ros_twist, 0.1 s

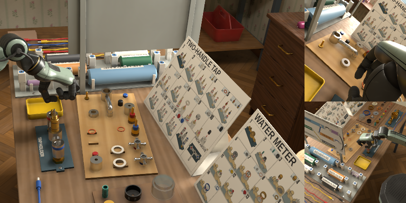R 463 250 102, 6 2 -100, 95 32 6, 8, tips 22 37 129, 24 76 131, 8 52 89, -13 48 79. Base. Camera 620 -978 929, 10 83 -55, 99 -6 9

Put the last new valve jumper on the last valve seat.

twist: {linear: {x: 0.097, y: 0.196, z: -0.013}, angular: {x: 0.00, y: -0.01, z: 0.04}}
gripper: {position: 0.008}
thumb: {thumb_x: 0.000, thumb_y: 0.000, thumb_z: 0.000}
index: {index_x: 0.000, index_y: 0.000, index_z: 0.000}
middle: {middle_x: 0.000, middle_y: 0.000, middle_z: 0.000}
ring: {ring_x: 0.000, ring_y: 0.000, ring_z: 0.000}
cmd_vel: {linear: {x: 0.000, y: 0.000}, angular: {z: 0.00}}
